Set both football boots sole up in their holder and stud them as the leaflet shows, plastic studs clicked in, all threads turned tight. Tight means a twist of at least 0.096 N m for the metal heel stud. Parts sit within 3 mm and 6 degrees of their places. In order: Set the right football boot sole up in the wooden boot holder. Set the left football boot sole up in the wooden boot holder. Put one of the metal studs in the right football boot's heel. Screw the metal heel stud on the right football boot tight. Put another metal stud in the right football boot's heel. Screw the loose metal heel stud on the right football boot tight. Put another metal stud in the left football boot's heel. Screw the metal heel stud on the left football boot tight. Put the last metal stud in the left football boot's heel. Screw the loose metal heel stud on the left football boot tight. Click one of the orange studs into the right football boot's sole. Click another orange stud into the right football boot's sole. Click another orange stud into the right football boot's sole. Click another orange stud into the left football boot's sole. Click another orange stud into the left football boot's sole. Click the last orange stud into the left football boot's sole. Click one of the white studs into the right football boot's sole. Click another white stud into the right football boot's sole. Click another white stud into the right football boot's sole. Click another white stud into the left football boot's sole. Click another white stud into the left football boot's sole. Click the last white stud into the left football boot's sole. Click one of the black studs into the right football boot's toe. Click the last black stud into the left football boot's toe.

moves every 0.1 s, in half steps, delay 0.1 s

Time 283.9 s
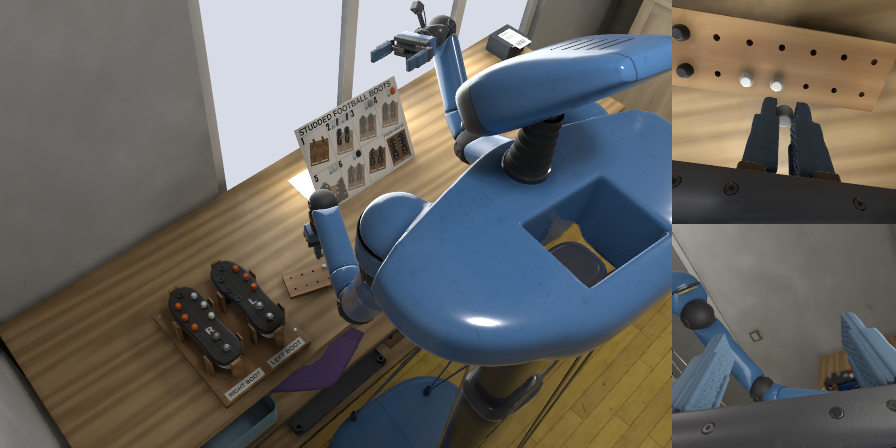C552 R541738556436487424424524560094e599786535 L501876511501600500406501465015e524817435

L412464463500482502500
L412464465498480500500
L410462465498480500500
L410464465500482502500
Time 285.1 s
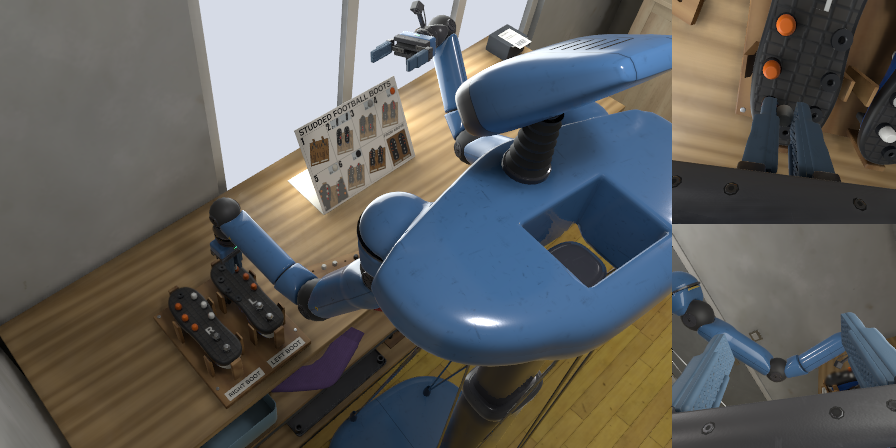C552 R541738556436487424424524560094e599786535 L442861487501600499430500428015e501811434

L464522485500492502500
L481522491
L494518497
L500510500
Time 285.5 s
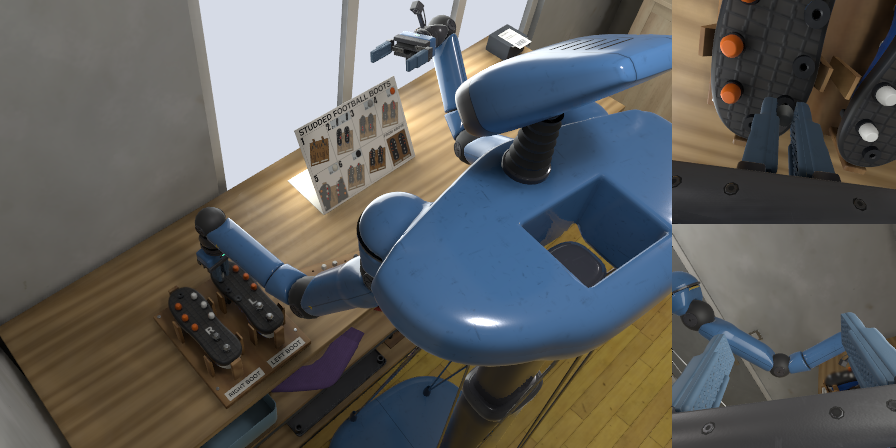C552 R541738556436487424424524560094e599786535 L434866484500600499434500425015e496809434

hold
hold
L498508500
L498518500
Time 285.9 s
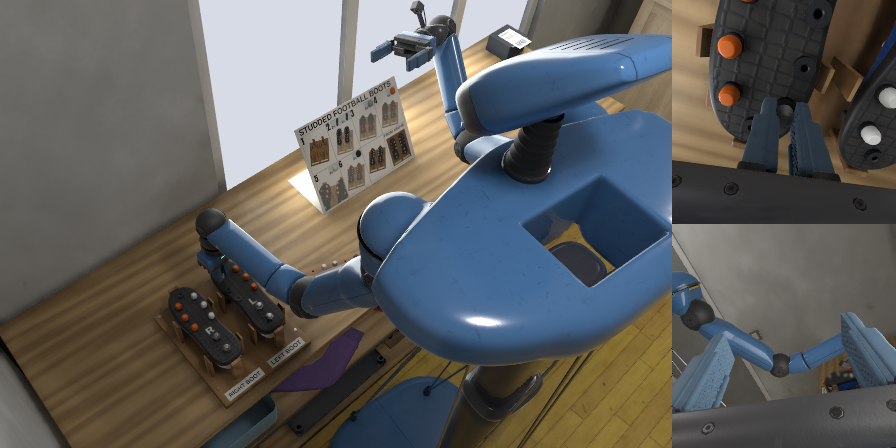C552 R541738556436487424424524560094e599786535 L434867485500600499434500425015e496809434

L498518500502498498500
L500514500
L504516503505500497500
L506520503
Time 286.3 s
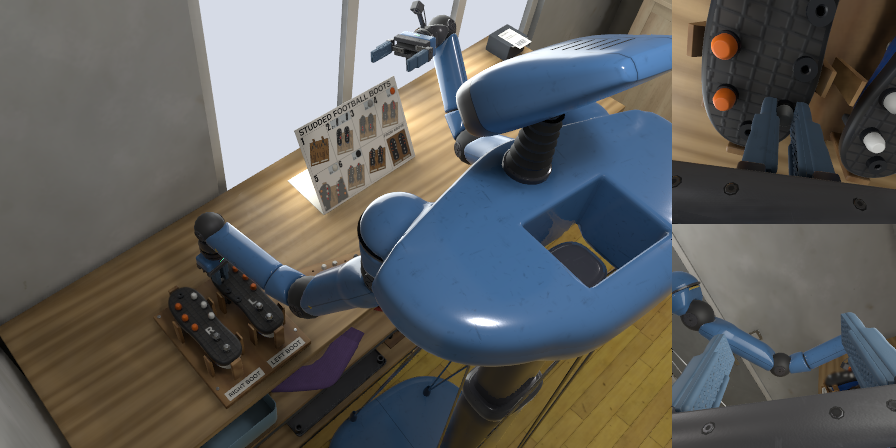C552 R541738556436487424424524560094e599786535 L434870484501600501434501424015e496809434

L504518503503500496500
L504516503
L504510503498500500500
L502502500496502501500
